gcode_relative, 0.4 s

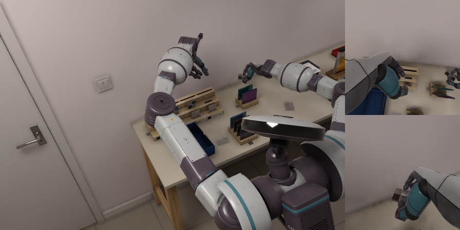R 988 -438 106, 40 42 -82, 79 -61 7, 25, tips 25 27 134, 25 88 136, 9 55 81. L 907 -111 311, -26 -52 -81, -79 -37 49, 32, tips 21 -32 153, 30 -84 155, 6 -84 154. Base. Camera -408 534 1361, 70 -23 -67, -41 -91 -11

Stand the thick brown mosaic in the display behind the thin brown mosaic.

T1 G91 G1 X-12.7 Y28.9 Z89.9 A1.7 B-3.0 C0.1 S10.0
T1 M100 (thumb) 0.1 2.1 -0.1
T1 M100 (index) 0.3 -2.0 -0.9
T1 M100 (middle) 0.0 -0.2 -1.9
T2 G91 G1 X-9.8 Y-24.5 Z-12.0 A-5.1 B4.7 C5.5 S32.4
